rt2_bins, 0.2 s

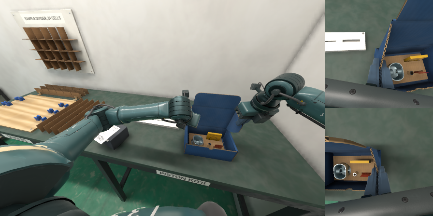R 552 -151 175, 30 11 -95, 39 -92 2, 2. L 502 68 150, 64 -6 -77, -11 -99 -2, 2. Base. Head 22 36. Camera 110 33 497, 76 30 -58, 37 -93 0

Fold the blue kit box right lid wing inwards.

0 118 132 122 138 106 92 255 122 118 121 123 104 163 255 128 128 128 128 128
